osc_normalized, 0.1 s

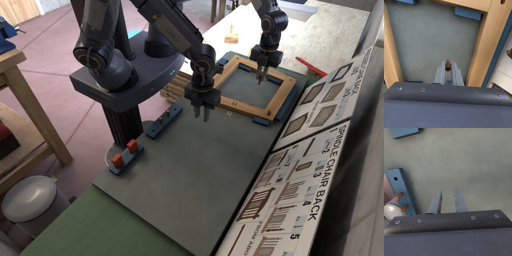R 443 -127 104, 1 0 -100, 100 0 1, 26. L 527 197 103, 0 -1 -100, 100 0 0, 12. Base. Camera 752 -663 719, -37 56 -74, 84 54 0

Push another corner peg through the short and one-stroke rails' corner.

[-0.140, -0.058, 0.001, 0.000, 0.000, 0.000, 0.54, 0.087, 0.118, -0.001, 0.000, 0.000, 0.000, 1.00, 0.000, 0.000, 0.000]
